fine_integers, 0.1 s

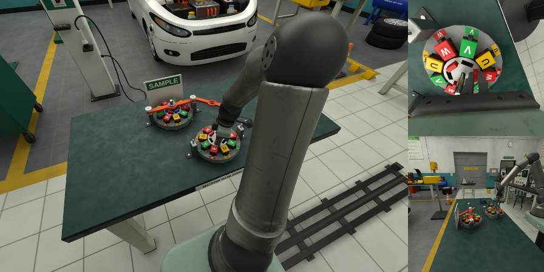R 425 -133 76, 9 15 -98, -86 51 0, 9. Camera 3 119 671, 60 -26 -75, -40 -91 0
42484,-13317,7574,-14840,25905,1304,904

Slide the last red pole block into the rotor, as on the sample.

42489,-13315,7304,-14816,25921,1266,4
